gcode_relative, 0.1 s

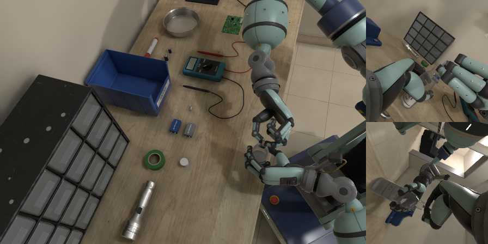R 444 -128 150, 84 50 -22, -51 86 1, 0, tips 18 36 107, 19 51 108, 7 45 64, -10 42 58. L 440 -150 79, 0 -95 -31, -100 0 0, 19, tips 16 -28 123, 23 -62 124, 7 -64 124, -10 -43 56. Camera 671 58 771, -11 -48 -87, -90 42 -12

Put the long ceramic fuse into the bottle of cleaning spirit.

T2 G91 G1 X0.0 Y0.0 Z0.0 A0.0 B0.0 C0.0 S4.6
